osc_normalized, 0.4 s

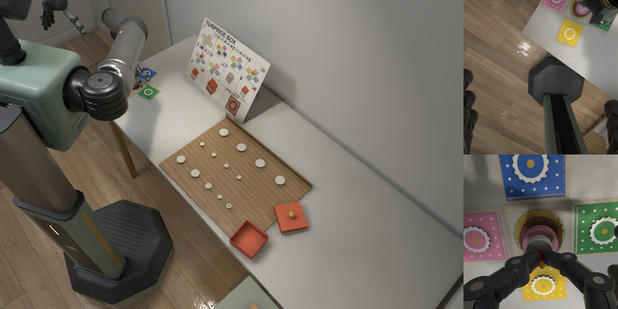R 589 55 68, 0 0 -100, -27 -96 0, 0, tips 0 -10 144, 23 78 144, 0 8 146, -23 78 145. L 449 184 396, 0 0 -100, 0 -100 0, 126, tips 0 76 145, 23 -74 147, 0 -74 147, -23 -74 147. Base. Camera -494 -779 1252, 55 17 -82, 31 -95 1

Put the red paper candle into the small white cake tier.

[0.000, 0.000, 0.000, 0.000, 0.000, 0.000, 0.91, 0.000, -0.094, 0.037, 0.000, 0.008, -0.001, 0.000, 0.140, 0.064, 0.000, 0.010, -0.006, 0.000, 0.000, 0.000, 0.000, 0.000, 0.000, -1.00, 0.000, 0.000, 0.000, 0.000, 0.000, 0.000, 0.000, 0.000, 0.000, 0.000, 0.000, 0.000, 0.000, 0.000, 0.000]
